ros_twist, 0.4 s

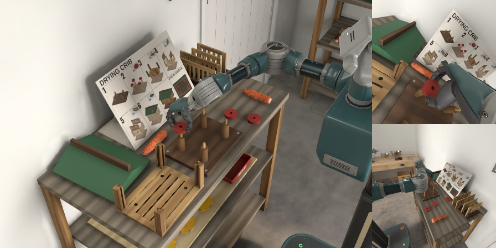R 586 156 954, 0 0 -100, 100 1 0, 45, tips 15 16 124, 23 76 125, 7 76 125, -10 43 56, -22 42 51. Base. Camera -125 1113 2063, 43 -60 -68, -82 -57 -2

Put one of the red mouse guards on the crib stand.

twist: {linear: {x: 0.000, y: 0.000, z: -0.016}, angular: {x: 0.00, y: 0.00, z: 0.00}}
gripper: {position: 0.031}
thumb: {thumb_x: -0.002, thumb_y: -0.004, thumb_z: 0.003}
index: {index_x: 0.000, index_y: 0.000, index_z: 0.000}
middle: {middle_x: 0.000, middle_y: 0.000, middle_z: 0.000}
ring: {ring_x: 0.000, ring_y: 0.000, ring_z: 0.000}
little: {little_x: 0.000, little_y: 0.000, little_z: 0.000}
cmd_vel: {linear: {x: 0.000, y: 0.000}, angular: {z: 0.000}}
